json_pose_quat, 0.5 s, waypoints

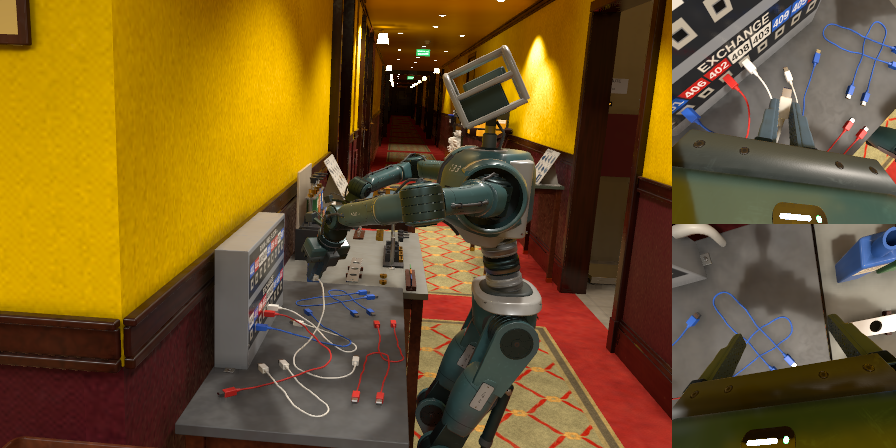R 458 -266 158, 34 0 -94, 1 -100 1, 110. L 474 168 184, 33 -45 -83, -81 -59 0, 15. Base. Camera 287 1739 645, 8 -98 -20, -99 -9 4
{"right": {"position": [0.458, -0.266, 0.158], "rotation": [0.003, 0.985, 0.005, 0.171], "gripper": 0.110}, "left": {"position": [0.474, 0.168, 0.184], "rotation": [0.130, 0.853, -0.434, 0.261], "gripper": 0.015}, "base": [0.000, 0.000, 0.000]}

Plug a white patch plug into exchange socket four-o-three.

{"left": {"position": [0.495, 0.098, 0.177], "rotation": [0.055, 0.939, -0.177, 0.290], "gripper": 0.000}}
